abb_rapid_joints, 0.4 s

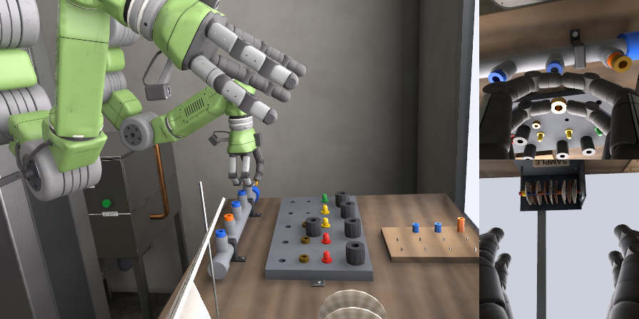R joints 30 -5 56 98 66 -121 -64, 567 -362 368, 82 0 -57, 0 100 0, 126, tips 18 -74 147, 18 74 147, -18 74 147, -18 -74 147. L joints -9 -26 53 89 115 154 24, 407 144 79, 2 0 -100, 17 99 0, 0, tips 18 9 130, 18 -4 130, -18 -16 130, -18 16 130. Torso joints 729. Base. Camera 613 -794 409, -22 94 -26, 97 20 -10
T_ROB_R: MoveAbsJ [30.3,-5.2,56.4,98.4,65.9,-120.7,-63.7], vmax, fine, tool0;
T_ROB_R: g_MoveTo 126.1;
T_ROB_R: Set_thumb [18.4,-73.8,146.7];
T_ROB_R: Set_index [18.4,73.7,146.7];
T_ROB_R: Set_middle [-18.4,73.7,146.7];
T_ROB_R: Set_ring [-18.4,-73.7,146.7];
T_ROB_L: MoveAbsJ [-9.3,-25.6,53.0,88.8,114.5,154.3,24.1], vmax, fine, tool0;
T_ROB_L: g_MoveTo 0.0;
T_ROB_L: Set_thumb [18.4,9.0,129.7];
T_ROB_L: Set_index [18.4,-4.4,129.7];
T_ROB_L: Set_middle [-18.4,-16.0,129.7];
T_ROB_L: Set_ring [-18.4,15.9,129.6];
Set_torso [728.6];
Set_base [0.0,0.0,0.0];

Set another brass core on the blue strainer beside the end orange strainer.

T_ROB_R: MoveAbsJ [30.2,-5.2,56.3,98.3,65.7,-120.6,-63.8], vmax, fine, tool0;
T_ROB_R: Set_index [18.4,73.6,146.7];
T_ROB_R: Set_middle [-18.4,73.6,146.7];
T_ROB_L: MoveAbsJ [-10.5,-32.5,53.2,95.0,114.0,154.9,24.8], vmax, fine, tool0;
T_ROB_L: Set_thumb [18.4,7.7,128.8];
T_ROB_L: Set_index [18.4,-2.8,128.5];
T_ROB_L: Set_middle [-18.4,-14.1,128.7];
T_ROB_L: Set_ring [-18.4,14.1,128.7];
Set_base [0.1,0.0,0.0];
